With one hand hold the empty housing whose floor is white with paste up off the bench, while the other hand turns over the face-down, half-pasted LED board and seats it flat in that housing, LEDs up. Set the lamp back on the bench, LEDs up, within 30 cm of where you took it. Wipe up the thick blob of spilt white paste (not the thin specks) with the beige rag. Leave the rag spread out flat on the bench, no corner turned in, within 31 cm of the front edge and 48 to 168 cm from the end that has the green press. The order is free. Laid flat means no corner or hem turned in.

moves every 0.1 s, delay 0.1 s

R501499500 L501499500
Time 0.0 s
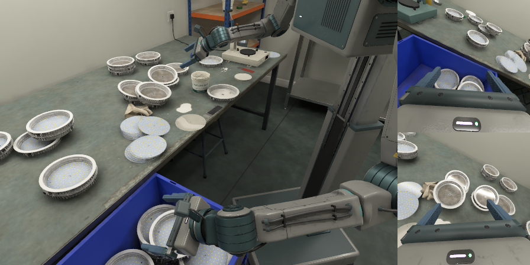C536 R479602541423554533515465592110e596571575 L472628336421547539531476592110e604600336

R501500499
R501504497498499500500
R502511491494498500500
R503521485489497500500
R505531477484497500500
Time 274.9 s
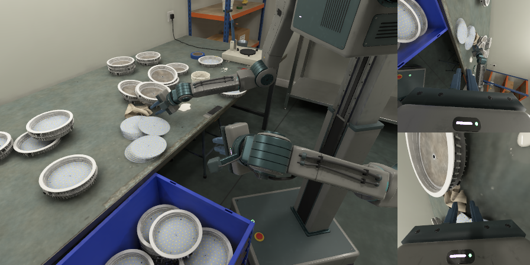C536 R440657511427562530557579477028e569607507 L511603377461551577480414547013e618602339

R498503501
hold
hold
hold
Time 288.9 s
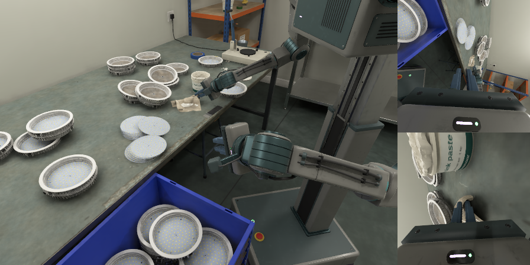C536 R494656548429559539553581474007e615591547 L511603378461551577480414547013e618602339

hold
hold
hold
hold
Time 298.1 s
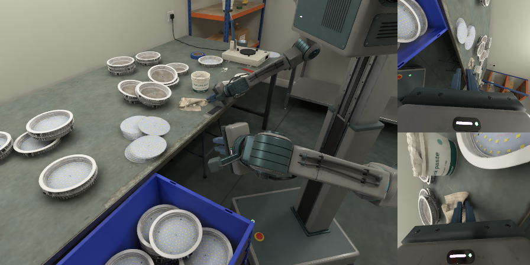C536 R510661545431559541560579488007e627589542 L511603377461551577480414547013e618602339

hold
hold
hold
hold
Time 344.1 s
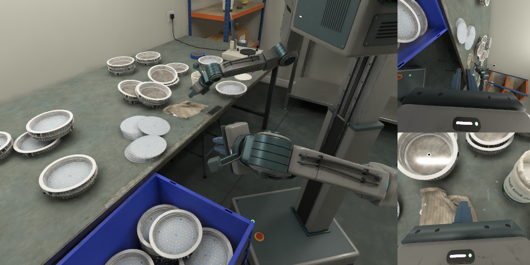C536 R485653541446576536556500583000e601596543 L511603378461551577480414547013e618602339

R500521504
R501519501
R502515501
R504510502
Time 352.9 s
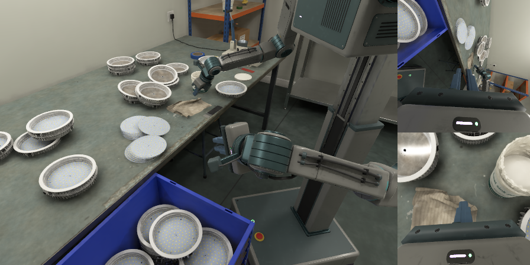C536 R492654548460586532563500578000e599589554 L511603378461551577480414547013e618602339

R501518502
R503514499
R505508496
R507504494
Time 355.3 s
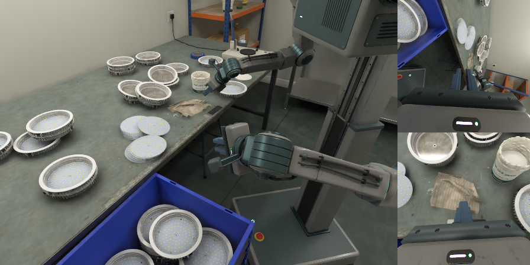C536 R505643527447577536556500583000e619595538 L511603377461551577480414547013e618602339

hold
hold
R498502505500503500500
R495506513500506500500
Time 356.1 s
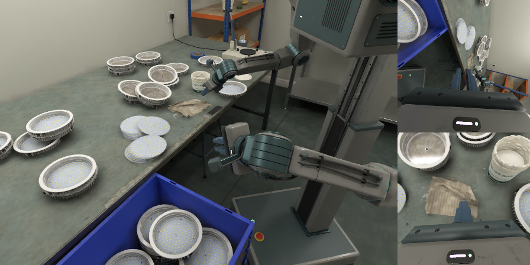C536 R502646533451577541564500577000e614595540 L511603377461551577480414547013e618602339

R487525533501515500500
R492525522500510500500
R497524512
R499523505
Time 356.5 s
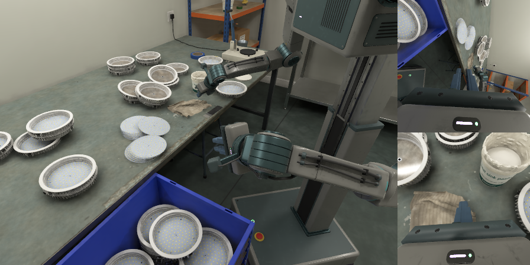C536 R496655545459577549576500564000e606597541 L510603378461551577480414547013e618602339

R500520502
R500516501
R499510504
R497505508
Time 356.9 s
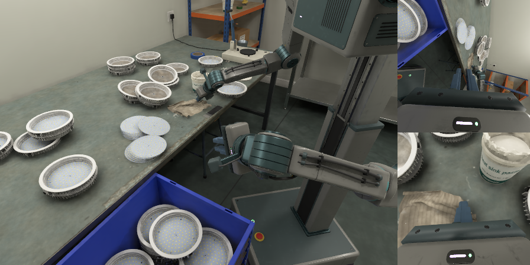C536 R496662546460577549578500563000e604598538 L511603377461551577480414547013e618602339

R495503513
R493503518
R492504521
R491504522
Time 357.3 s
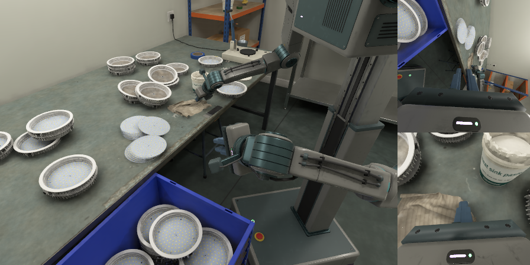C536 R494662549459577550578500563000e602597541 L511603377461551577480414547013e618602339

R490504522
R490504522
R488504521
R487504521
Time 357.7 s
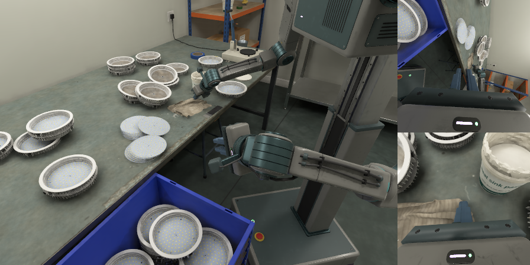C536 R491662555459577550578500563000e599596544 L511603377461551577480414547013e618602339

R487504519
R487502517
R490498514
R494491509
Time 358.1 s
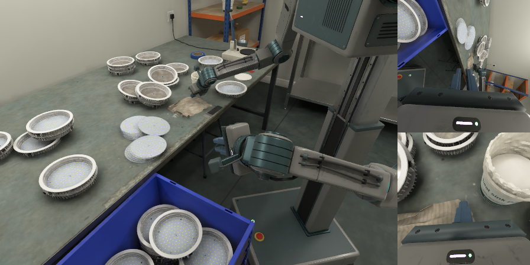C536 R487662560459577550578500563000e595595547 L511603377461551577480414547013e618602339

R498482501500499500500
R502472491501497500500
R509467476500494500500
R513467464500492500500
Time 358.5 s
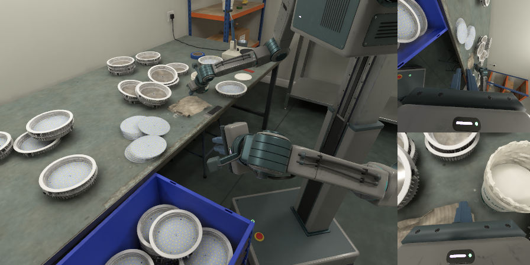C536 R485658561459577549577500564000e594593550 L510603378461551577480414547013e618602339

R517470454500490500500
R520475449500489501500
R522480446500488501500
R524484445500488500500
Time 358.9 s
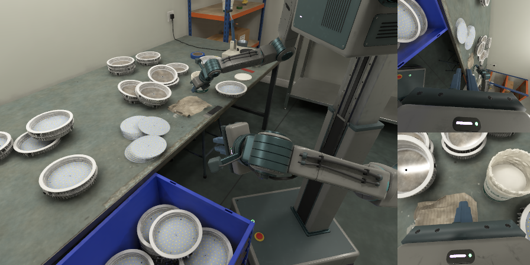C536 R490649548455577545570500571000e601593549 L511602377461551577480414547013e618602339

R524486446500489500500
R524487449500490500500
R520490458500492500500
R515493469500494500500
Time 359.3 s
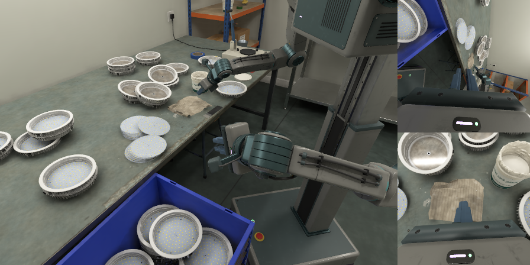C536 R498644531449577539561500579000e612597538 L511603378461551577480414547013e618602339

R509496482500496500500
hold
hold
hold
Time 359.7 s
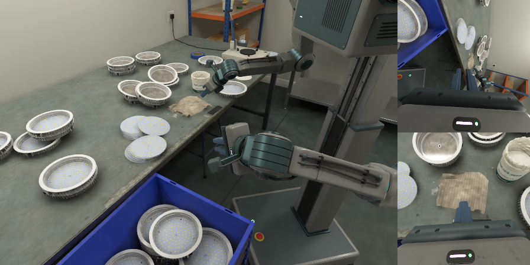C536 R502643523447577536556500583000e617598531 L511603377461551577480414547013e618602339

hold
hold
R504503505
R507508511
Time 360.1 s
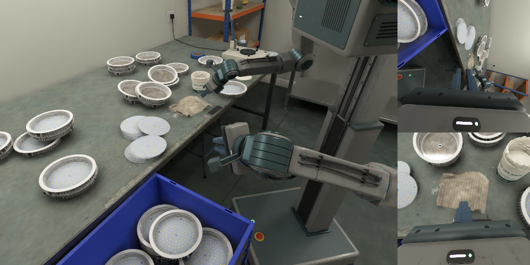C536 R502643523447577536556500583000e617598531 L511603377461551577480414547013e618602339

R513516521
R517523529
R519527531
R517528527
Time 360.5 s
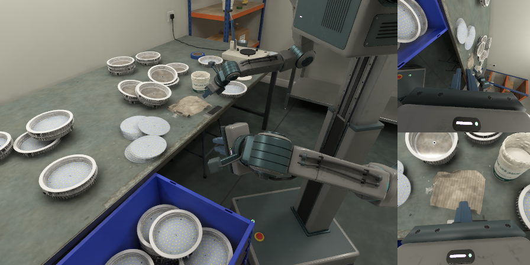C536 R505647528447577536556500583000e619595537 L511603377461551577480414547013e618602339

R512527518
R507526510
R503524504
R502521501
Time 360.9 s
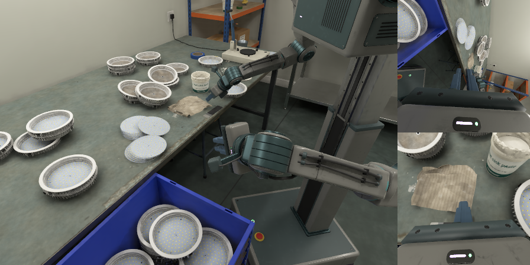C536 R509656536447577536556500583000e622592542 L511603378461551577480414547013e618602339

R502516501
R503512503
R505507507
R506503510
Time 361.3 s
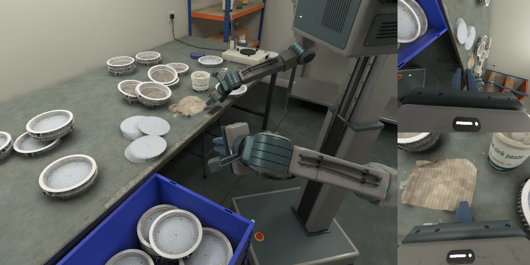C536 R509662536447577536556500583000e622593539 L511603377461551577480414547013e618602339

R509503514
R510503517
R510502518
R509500516
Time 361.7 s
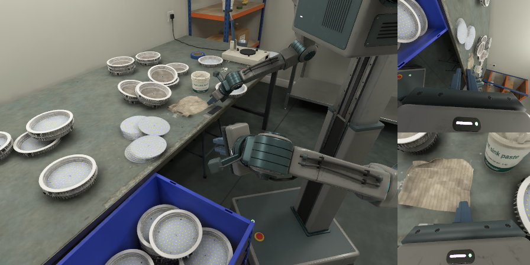C536 R511662539446576536556500583000e622591543 L511603377461551577480414547013e618602339

R507495512
R505487507
R500477498
R496470487
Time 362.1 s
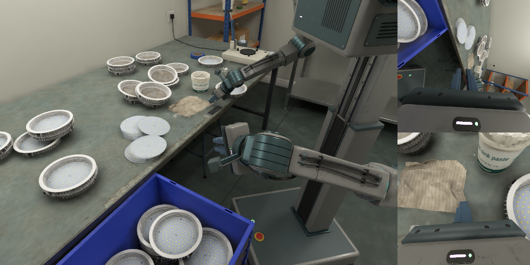C536 R513662543447577536556500583000e623587548 L511603378461551577480414547013e618602339

R490467474
R485466464
R482468458
R482470457
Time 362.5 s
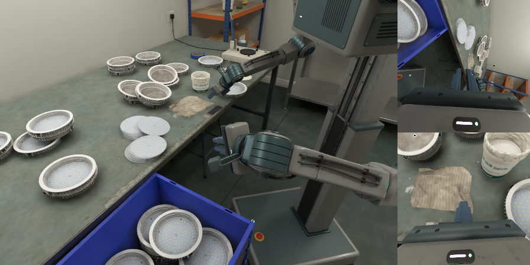C536 R510651535447577536556500583000e622591543 L511602378461551577480414547013e618602339

R485476464
R489481473
R494488484
hold
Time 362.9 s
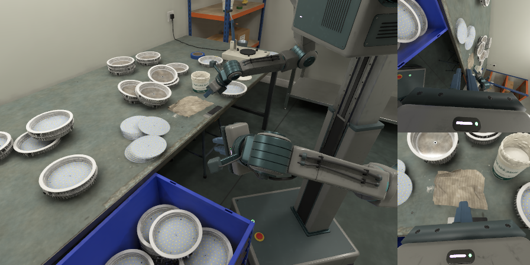C536 R505643524447577536556500583000e620597531 L511603377461551577480414547013e618602339

hold
hold
hold
hold
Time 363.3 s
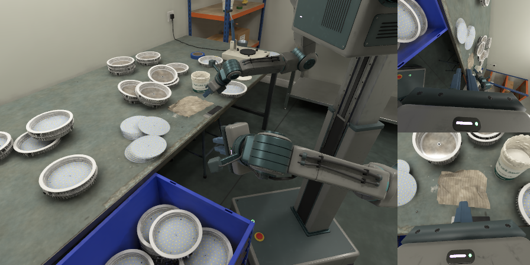C536 R505643523447577536556500583000e620598531 L511603377461551577480414547013e618602339

R495502498
R488506494
R476512489
R466517484
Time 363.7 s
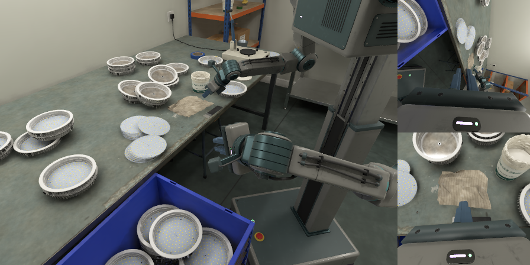C536 R502644522447577536556500583000e617600527 L511603377461551577480414547013e618602339

R458521480
R455523478
R460524480
R469524484
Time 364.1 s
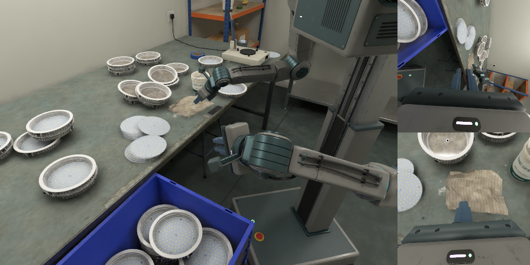C536 R491650516447577536556500583000e608605518 L511603377461551577480414547013e618602339

R481524490
R490523495
R497521498
R500518499
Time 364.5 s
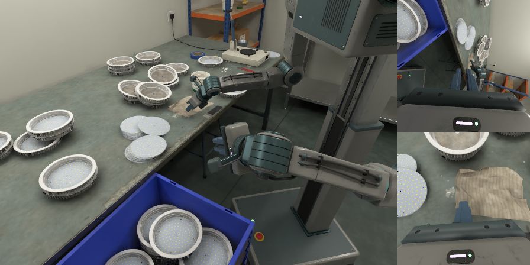C536 R483658512447577536556500583000e600607511 L511603377461551577480414547013e618602339

R503513498
R505507496
R508503493
R512503490
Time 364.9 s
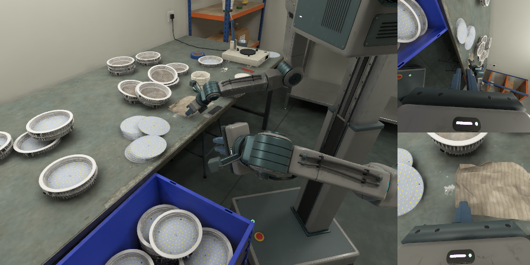C536 R483662512447577536556500583000e600607509 L511603377461551577480414547013e618602339

R514503488
R515502487
R514501488
R512498490
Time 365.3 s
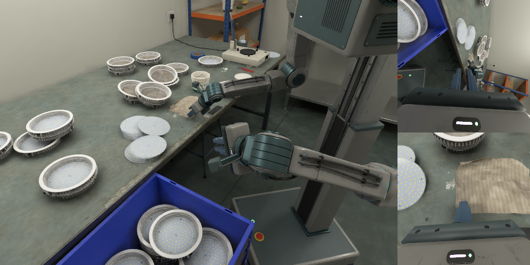C536 R486662508446576536556500583000e603607506 L511603377461551577480414547013e618602339

R509490494
R506482498
R502476507499501500500
R501476518499503499500
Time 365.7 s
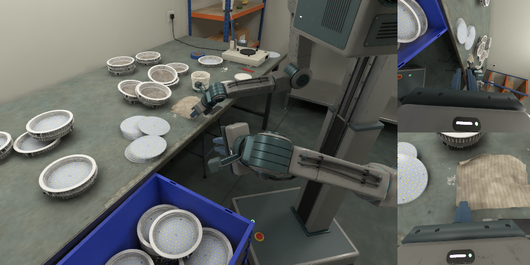C536 R489660506447577536556500583000e606607504 L511603377461551577480414547013e618602339

R499482533498506498500
R499489543498508498500
R499495537498507498500
R500498523
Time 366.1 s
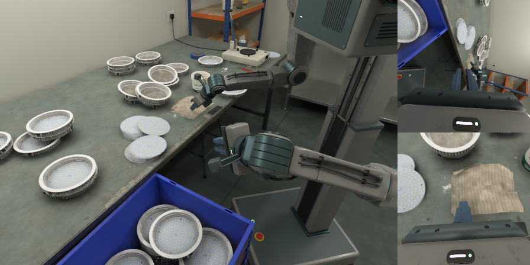C536 R488654515450578538561500579000e604606516 L511603377461551577480414547013e618602339

hold
hold
hold
hold
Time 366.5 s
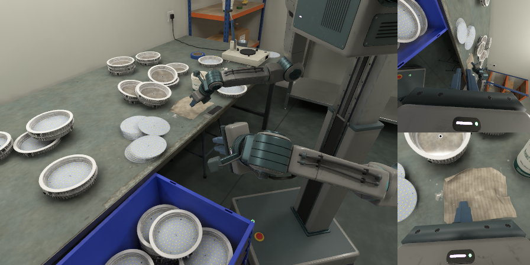C536 R488654519452579538563501578000e603605519 L511603378461551577480414547013e618602339

R499499520499503499500
R499500540498507498500
R498500557497510497500
R498500562497511497500
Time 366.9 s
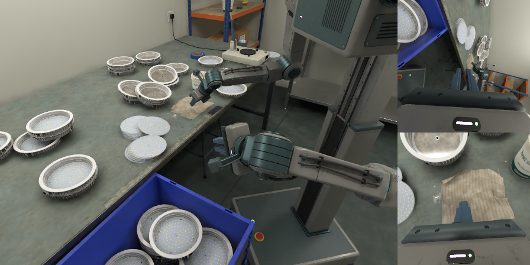C536 R488654526455580539566500575000e600603528 L511603377461551577480414547013e618602339

R498499563497511497500
R498499562497511497500
R498499560497511497500
R499501555497511497500
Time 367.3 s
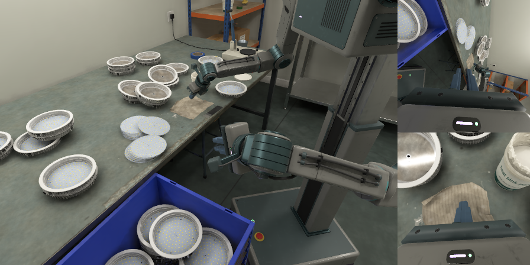C536 R487654543462582541574500568000e595598542 L511603378461551577480414547013e618602339

R499506544498508498500
R500511531499506498500
R501515517499503499500
R501516508
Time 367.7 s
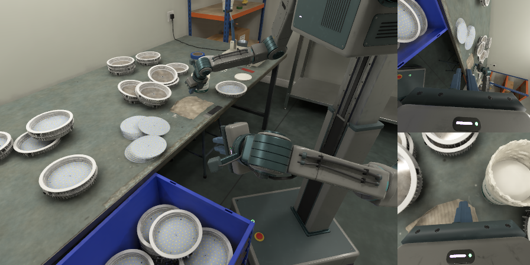C536 R486656559468585543580500560000e591591553 L511603378461551577480414547013e618602339

R501513501
R501509496
R501504492
R501501489
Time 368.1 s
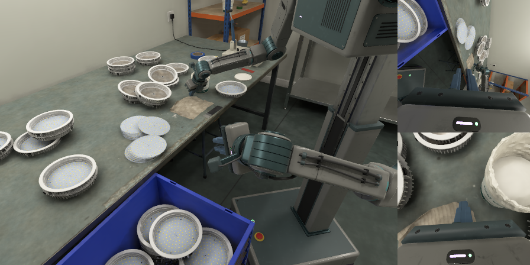C536 R486661561469585543581500559000e590592551 L511603378461551577480414547013e618602339

R501499486
R501499485
R501499484
R501499484
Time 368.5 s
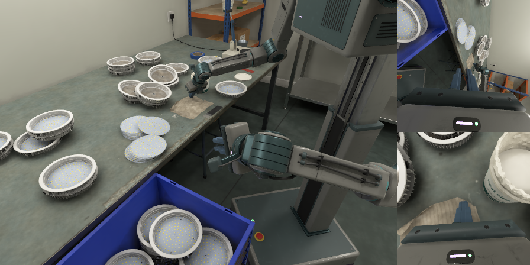C536 R486662557469585543581500559000e590594548 L511603378461551577480414547013e618602339

R501499484
R501499484
R501499485
R501499485
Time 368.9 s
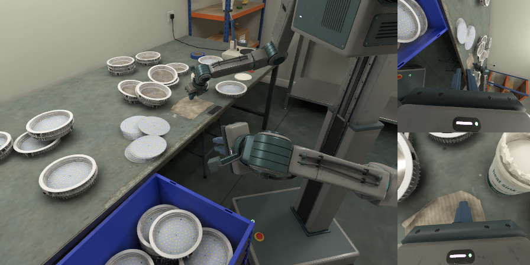C536 R486662552469585543581500559000e591597544 L511603378461551577480414547013e618602339

R501496487
R501492489
R503485491501499501500
R507479489501497501500
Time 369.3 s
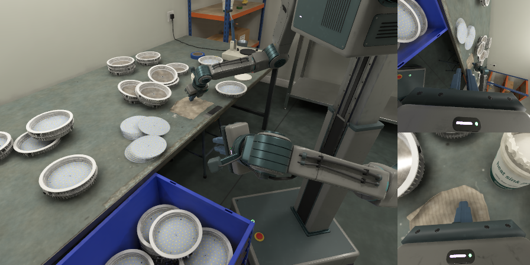C536 R486661547469585543581500559000e591598541 L511603378461551577480414547013e618602339

R514474481502493502500
R522472473503489503500
R528472464504485504500
R532473459505483505500
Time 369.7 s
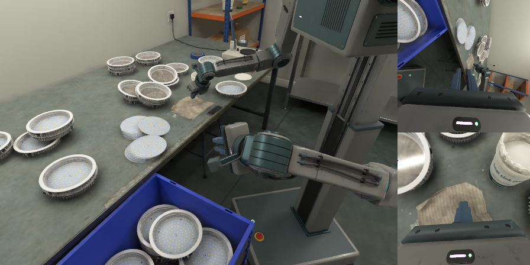C536 R489654542465584542577500564000e596598541 L510603378461551577480414547013e618602339

R533474457505482506500
R531476459505483505500
R525480466504486504500
R519485475503490503500
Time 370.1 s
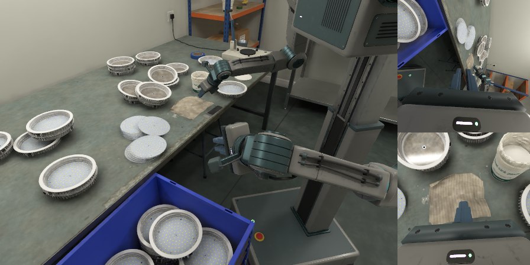C536 R500646529453579539564500577000e612598536 L511603377461551577480414547013e618602339

R511491486502494502500
hold
R502498498
hold
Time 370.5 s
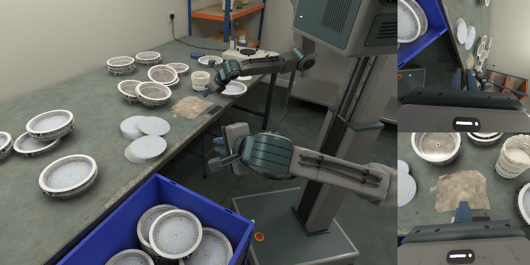C536 R504643523447577536556500583000e620598531 L511603377461551577480414547013e618602339

hold
hold
R498501506
R494504512500502500500
